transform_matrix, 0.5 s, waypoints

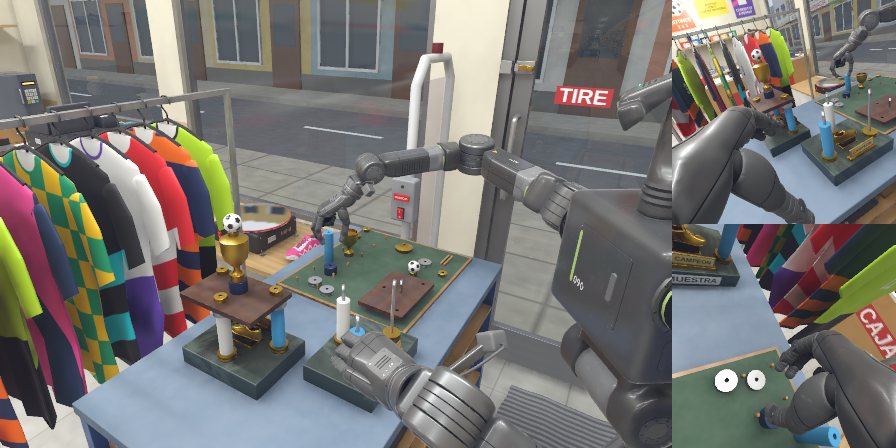R 537 -452 1058, 0 1 -100, 100 6 0, 38, tips 15 20 124, 24 74 126, 6 73 125, -10 40 66, -22 39 60. L 475 173 1138, -10 -56 -82, -64 67 -38, 96, tips 15 12 123, 21 -106 124, 4 -106 125, -13 -107 122, -28 -104 102. Base. Camera 563 691 1606, -3 -91 -40, -100 3 0
right matrix: -0.058 0.998 -0.005 0.537 0.998 0.058 0.014 -0.452 0.014 -0.004 -1.000 1.058; gripper: 0.038; thumb: 0.015 0.020 0.124; index: 0.024 0.074 0.126; middle: 0.006 0.073 0.125; ring: -0.010 0.040 0.066; little: -0.022 0.039 0.060
left matrix: -0.765 -0.636 -0.100 0.475 -0.485 0.671 -0.560 0.173 0.424 -0.380 -0.822 1.138; gripper: 0.096; thumb: 0.015 0.012 0.123; index: 0.021 -0.106 0.124; middle: 0.004 -0.106 0.125; ring: -0.013 -0.107 0.122; little: -0.028 -0.104 0.102
base: 0.000 0.000 0.000

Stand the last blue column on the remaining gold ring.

right matrix: -0.002 1.000 -0.004 0.547 1.000 0.002 -0.003 -0.603 -0.003 -0.004 -1.000 1.032; thumb: 0.015 0.021 0.124; index: 0.024 0.073 0.126; little: -0.021 0.039 0.060
left matrix: -0.765 -0.636 -0.100 0.476 -0.485 0.672 -0.560 0.172 0.423 -0.380 -0.822 1.138
